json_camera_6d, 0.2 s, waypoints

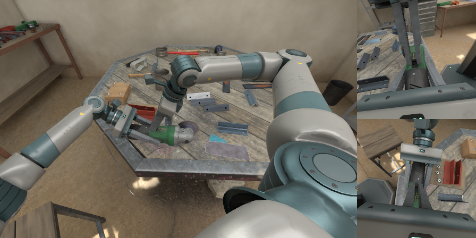R -95 27 604, -44 61 66, 10 -70 71, 12. L -84 69 643, 86 42 29, -10 69 -71, 60. Base. Head -39 44. Camera 602, 0 -72 -70
{"right": {"position": [-0.095, 0.027, 0.604], "rotation": [-0.891, -0.380, -0.249, 0.099, -0.698, 0.710], "gripper": 0.012}, "left": {"position": [-0.084, 0.069, 0.643], "rotation": [0.505, -0.585, -0.635, -0.096, 0.693, -0.714], "gripper": 0.060}, "base": [0.000, 0.000, 0.000], "head": [-0.673, 0.766]}

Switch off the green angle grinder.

{"right": {"position": [-0.095, 0.027, 0.603], "rotation": [-0.891, -0.379, -0.250, 0.098, -0.698, 0.709], "gripper": 0.000}, "left": {"position": [-0.084, 0.065, 0.640], "rotation": [0.492, -0.589, -0.641, -0.095, 0.696, -0.712], "gripper": 0.050}, "base": [0.000, 0.000, 0.000], "head": [-0.673, 0.766]}
